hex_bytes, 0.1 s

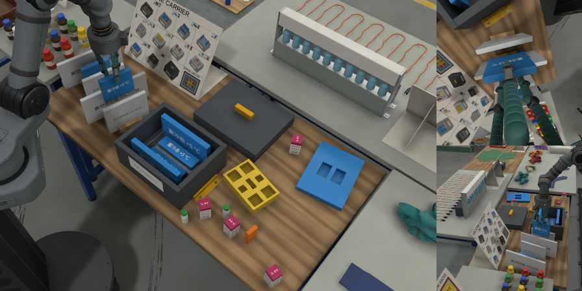R -343 1122 1114, 0 100 1, -44 1 -90, 31. Base. Camera 1345, 1 81 59, 100 -2 0

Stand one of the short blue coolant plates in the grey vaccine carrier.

8BC8577778058027B7D0E800800800
